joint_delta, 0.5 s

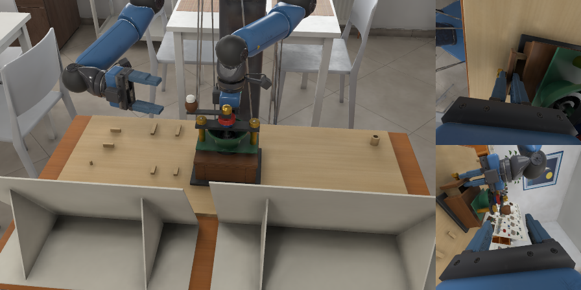R joints 26 11 66 86 -101 -14, 500 -181 209, 26 97 -2, 0 2 100, 71. L joints -31 10 83 0 -93 -59, 436 -3 81, -1 0 -100, 100 -2 -1, 15. Torso joints 830. Base. Camera 1393 53 787, -78 -7 -63, -9 100 0

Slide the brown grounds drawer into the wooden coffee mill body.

R500500501500500500500 L501499517502485499505 B500500500
